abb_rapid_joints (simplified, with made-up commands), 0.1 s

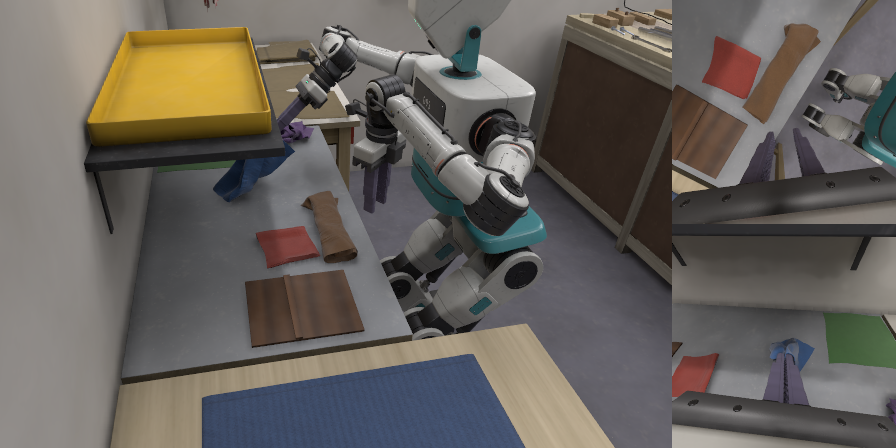R joints 102 43 -82 126 -119 87 -93, 518 -127 173, 72 7 -69, -2 -99 -12, 3. L joints 98 60 -69 123 112 -106 17, 342 225 142, 0 -9 -100, -78 -63 6, 34. Torso joints 211. Base. Camera 657 1172 756, -19 -80 -56, -97 22 1
T_ROB_R: MoveAbsJ [101.6,43.3,-82.4,126.1,-119.5,87.0,-93.4], v10, fine, tool0;
T_ROB_R: g_MoveTo 2.8;
T_ROB_L: MoveAbsJ [98.3,59.6,-69.2,122.9,112.0,-105.9,17.4], v10, fine, tool0;
T_ROB_L: g_MoveTo 34.0;
Set_torso [210.8];
Set_base [0.0,0.0,0.0];

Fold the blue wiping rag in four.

T_ROB_R: MoveAbsJ [105.7,45.5,-77.9,127.7,-111.6,88.7,-93.2], v300, fine, tool0;
T_ROB_R: g_MoveTo 1.4;
T_ROB_L: MoveAbsJ [98.3,59.6,-69.2,123.0,111.9,-105.9,17.4], v10, fine, tool0;
